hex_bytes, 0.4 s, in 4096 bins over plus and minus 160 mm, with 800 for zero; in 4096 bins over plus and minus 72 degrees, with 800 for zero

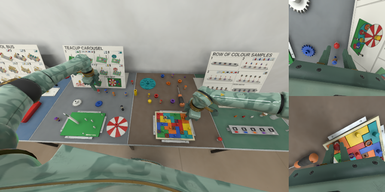R 264 546 252, 1 100 0, -31 0 -95, 18. L -351 528 478, -1 100 -1, 22 1 98, 36. Base. Camera 585, 0 80 60, 100 0 0

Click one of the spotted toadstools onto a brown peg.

8017FF7D5800800800FFF8047FD83E800800800AC6800800800
